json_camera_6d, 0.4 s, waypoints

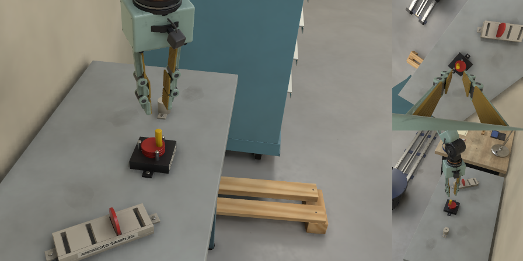R -87 -68 925, -7 70 71, -91 24 -33, 36. Camera 700, 1 -78 -62
{"arm": {"position": [-0.087, -0.068, 0.925], "rotation": [0.401, 0.673, -0.621, -0.913, 0.243, -0.326], "gripper": 0.036}}

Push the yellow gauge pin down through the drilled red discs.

{"done": true}
